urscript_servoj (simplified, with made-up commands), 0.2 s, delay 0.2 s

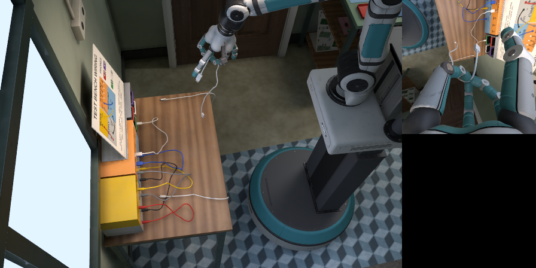R joints 14 -2 115 0 49 45, 542 -115 1308, 30 -7 -95, 48 -85 21, 0, tips 0 -7 133, 90 -29 145, 5 7 134, -6 7 134, -89 -29 145. Torso joints 848. Base. Camera 665 781 2360, -5 -49 -87, -99 11 0
servoj([0.2394, -0.0351, 2.0038, 0.0076, 0.8559, 0.7865])
rq_move(255)
set_thumb([0.000, -0.007, 0.133])
set_index([0.090, -0.029, 0.145])
set_middle([0.005, 0.007, 0.134])
set_ring([-0.006, 0.007, 0.134])
set_little([-0.089, -0.029, 0.145])
set_torso([0.848])
set_base([0.000, 0.000, 0.0000])

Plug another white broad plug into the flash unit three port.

servoj([0.2407, -0.0413, 2.0083, 0.0086, 0.8560, 0.7849])
set_thumb([0.000, 0.008, 0.120])
set_middle([-0.004, -0.006, 0.122])
set_ring([0.004, -0.005, 0.122])
set_base([0.040, 0.000, 0.0000])
